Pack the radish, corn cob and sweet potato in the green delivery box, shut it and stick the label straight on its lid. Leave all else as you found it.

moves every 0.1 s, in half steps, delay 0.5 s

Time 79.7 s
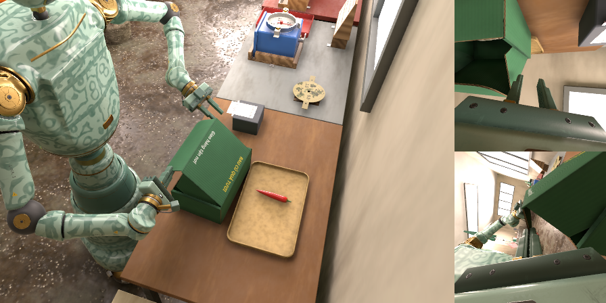C550 R452733426532505595548585479002e365711367 L493734487570541442569480569030e440684585

R507504497 L497490405528524511505e537458380
R498496501504502509500 L474502394523520510500e523496394
R489486504513502534500 L465506393519518510504
R481480507522502551500 L463504394517516511500
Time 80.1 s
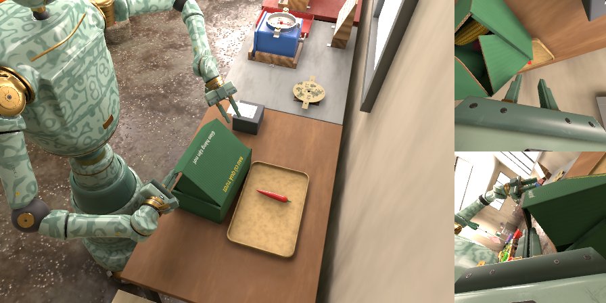C550 R454737425534508594569565470002e366712369 L506730479546566440588475541034e457662571

R480476510528500560500 L465510400516514509500
R483474507528500562500 L468518412513512506500
R487476505525500554500 L473526431508508503500
R491480504518500540500 L483528455
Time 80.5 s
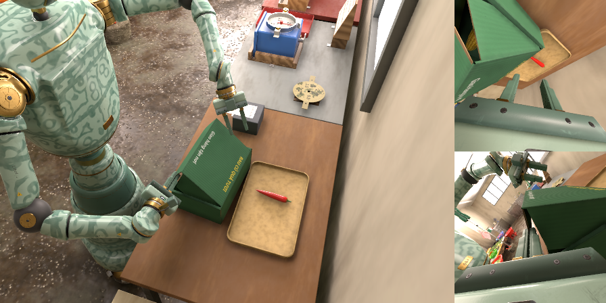C550 R456738424535508593575558467002e367713369 L508728459530580449595476519044e466649545

R494488502512500525512 L491524476500500500503
R496494501 L495514491
R498498501501500504500
hold
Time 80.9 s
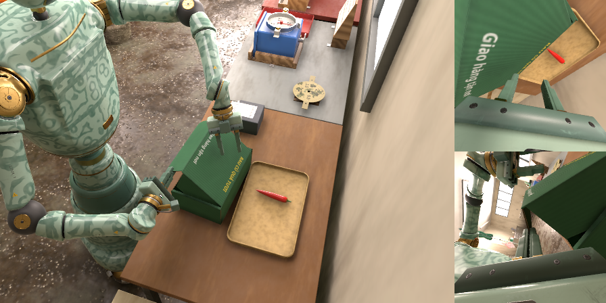C550 R452733426532505594543588481002e365711367 L501731438520588456598480506048e467653523

R495500491
R487498473499500498500
R482488464490504487494
R481470473471508464500
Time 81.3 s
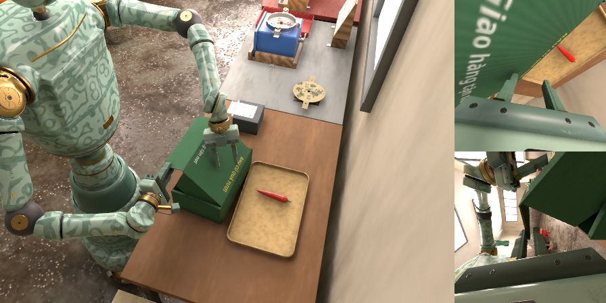C550 R451730427532502595524597490014e364710366 L498736431519588457598481504051e465657516

R483460496457512444497
R493466520451514435500
R500482539450516432495
R504492550450516432500
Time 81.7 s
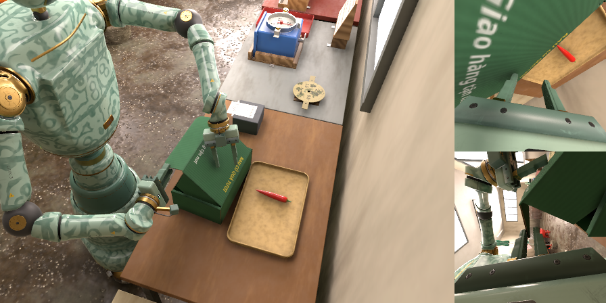C550 R450730424532502595523597490014e363709364 L498736431519588457598481504051e465657516

R508500555451516433500
R515508556452514437500 L500498500
R521512554460512447500 Le500494494
R523514543472510461500
